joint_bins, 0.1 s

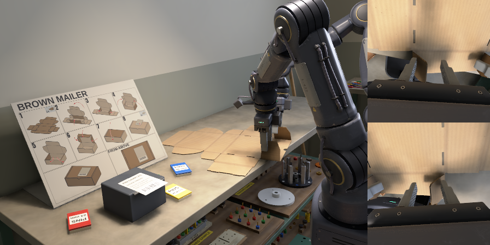R joints -8 17 4 111 -11 56 7, 389 -137 899, -3 20 -98, 20 -96 -21, 50. L joints -29 23 5 114 -15 47 55, 360 10 899, 4 -20 -98, 20 -96 20, 50. Torso joints 421. Base. Camera -99 1005 1297, 61 -74 -28, -78 -62 -5

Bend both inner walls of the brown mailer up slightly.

127 133 126 120 121 132 129 115 132 129 125 123 125 135 123 116 128 128 128 128
